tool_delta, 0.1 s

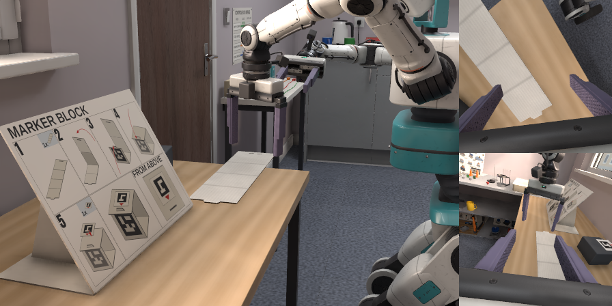R 173 215 1525, -34 28 -90, -94 -6 34, 73. L 62 326 1287, 0 100 7, 75 5 -66, 128. Base. Camera 1244, 0 26 97, 100 0 0

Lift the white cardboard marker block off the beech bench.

R498507503493509514496 L492486511500499488500
